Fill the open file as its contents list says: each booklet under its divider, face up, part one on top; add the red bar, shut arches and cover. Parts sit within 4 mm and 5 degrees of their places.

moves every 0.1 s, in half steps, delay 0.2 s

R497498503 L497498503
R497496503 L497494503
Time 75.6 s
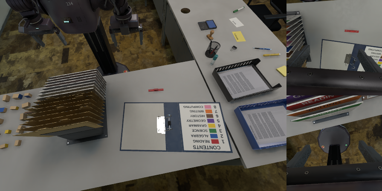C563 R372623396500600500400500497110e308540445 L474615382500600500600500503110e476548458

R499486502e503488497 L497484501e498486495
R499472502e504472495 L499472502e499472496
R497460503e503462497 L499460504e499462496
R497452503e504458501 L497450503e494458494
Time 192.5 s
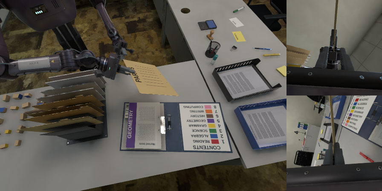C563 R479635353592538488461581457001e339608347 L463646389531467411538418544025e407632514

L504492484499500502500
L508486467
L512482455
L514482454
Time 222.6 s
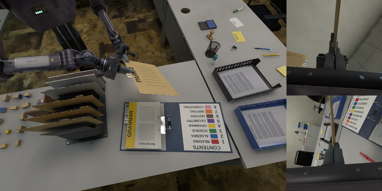C563 R479635353592538489461581457001e340602345 L467641376532468411539419543001e410639504

hold
hold
hold
hold
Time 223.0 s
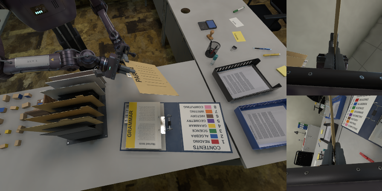C563 R479634353592538488461581457022e340602345 L468641376532468411539419543001e410639504

R496498501
hold
R485492499 L501502503
R475486498 L509504503
R466480494 L516508504
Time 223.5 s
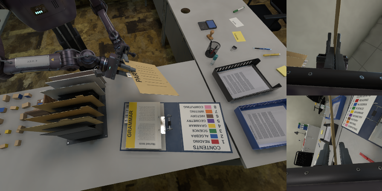C563 R478634353592538488461581457022e339602344 L468641376532468411539419543001e410639504

R460476492 L516514502501502498500
R466480494e471488487 L506530483506506494500
R477486498 L493546461513512488500
R490494498 L484564445517518483500
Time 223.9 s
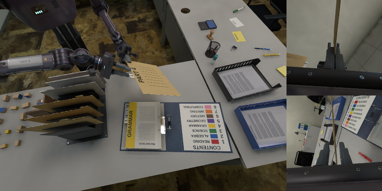C563 R471630352592537487461581457022e332600342 L471646375529469410538417541001e414640503

L481576436520520480500
L479580433523522478500
L479582433523522478500
L477582434522520480500
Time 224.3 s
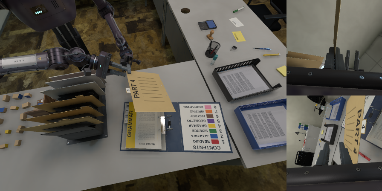C563 R470629351592538487461581457022e331600341 L468659363514478403532409525001e428642494

L474584435521520482500
L470584442516516485500
L469578451511510487500
L469562463507506492500
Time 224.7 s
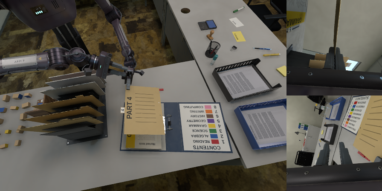C563 R470629351592538487461581457022e331600341 L463681347495494400520402505001e439643478

L477540477
L484520490
L494504498
hold
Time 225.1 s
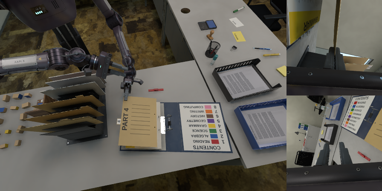C563 R470629351592538488461581457022e331600341 L458691341493498400517401501001e439643469

hold
R497498501
hold
R496498501
hold
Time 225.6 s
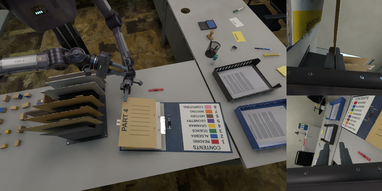C563 R470629351592538488461581457022e331600341 L458691341493498400517401501001e439643469

R496498501
hold
hold
R478490509499494504491 L511500500
R456484516494486511500 L522500497500500500500
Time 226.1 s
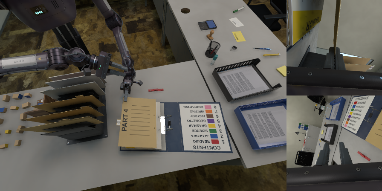C563 R469629352592538488461581456022e331600341 L458691341493498400517401501001e439643469

R438484518492480516500 L527498497503500499500
R428490517491474518500e455460484 L524500498
R426500510489472519500e454458486 L517504500
R431512503488470521500e464460489 L511508500
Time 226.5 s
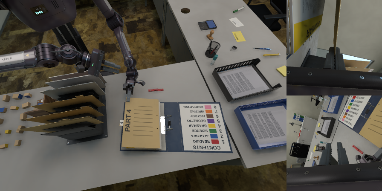C563 R456627355588548500460573445013e322594338 L464692340493500400517401499001e442642466

R437524498490468522500 L504512501
R441532493491470520500 L499512502
R441536492489470517500 L497518501
R439538493489470517500 L497520501
